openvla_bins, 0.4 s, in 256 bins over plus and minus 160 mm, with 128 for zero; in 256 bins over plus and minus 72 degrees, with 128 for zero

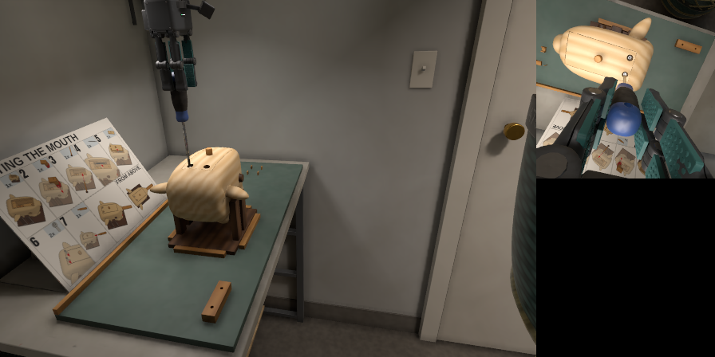R -180 -201 702, 5 91 42, -24 42 -88, 31. Base. Camera 1329, -4 -91 -42

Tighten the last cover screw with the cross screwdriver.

128 131 130 128 131 129 0 128 128 128
